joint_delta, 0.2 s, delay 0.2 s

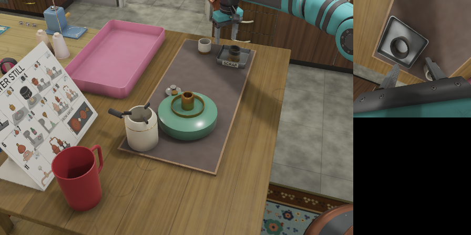R joints 6 29 72 0 79 7, 937 -91 96, 0 0 -100, 22 98 0, 67. Base. Camera 58 835 857, 58 -44 -69, -61 -79 -1

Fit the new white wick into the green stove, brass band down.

R484576377500548485451 B500500500
